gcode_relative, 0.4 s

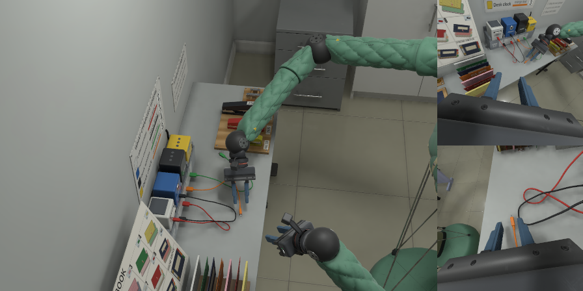R 806 69 48, -12 67 -73, 98 18 0, 31. L 674 391 312, 58 -53 -62, -67 -74 0, 36. Base. Camera 676 1388 1724, 11 -68 -72, -99 -12 -3

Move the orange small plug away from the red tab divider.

T1 G91 G1 X-1.2 Y2.0 Z-7.4 A-0.1 B0.2 C1.9 S30.8
T2 G91 G1 X0.0 Y-0.4 Z0.1
